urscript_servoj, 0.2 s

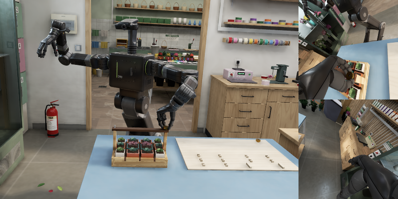R joints 71 83 -17 110 -90 108 -157, 326 -438 446, 0 0 -100, 100 0 0, 96, tips 15 -12 123, 21 106 124, 4 106 125, -13 107 122, -28 104 102. L joints 89 62 -93 50 126 -103 -115, 434 485 180, 0 0 -100, 27 96 0, 20, tips 16 -28 124, 24 -63 125, 6 -64 126, -10 -42 56, -22 -41 51. Torso joints 368. Base. Camera 1631 989 657, -86 -44 -26, -46 88 5
servoj([1.2429, 1.4535, -0.2987, 1.9233, -1.5631, 1.8818, -2.7355]) # right
rq_move(0) # right
set_thumb([0.015, -0.012, 0.123]) # right
set_index([0.021, 0.106, 0.124]) # right
set_middle([0.004, 0.106, 0.125]) # right
set_ring([-0.013, 0.107, 0.122]) # right
set_little([-0.028, 0.104, 0.102]) # right
servoj([1.5470, 1.0771, -1.6188, 0.8777, 2.1923, -1.7926, -1.9991]) # left
rq_move(201) # left
set_thumb([0.016, -0.028, 0.124]) # left
set_index([0.024, -0.063, 0.125]) # left
set_middle([0.006, -0.064, 0.126]) # left
set_ring([-0.010, -0.042, 0.056]) # left
set_little([-0.022, -0.041, 0.051]) # left
set_torso([0.368])
set_base([0.000, 0.000, 0.0000])

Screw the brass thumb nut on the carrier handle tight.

servoj([1.2422, 1.4588, -0.3022, 1.9259, -1.5594, 1.8763, -2.7345]) # right
servoj([1.5597, 1.2005, -1.6371, 1.0400, 2.2447, -1.5753, -1.6973]) # left
rq_move(196) # left
set_index([0.024, -0.065, 0.125]) # left
set_middle([0.006, -0.065, 0.125]) # left
set_ring([-0.010, -0.041, 0.056]) # left
set_little([-0.021, -0.041, 0.052]) # left
set_base([0.000, 0.000, 0.0001])
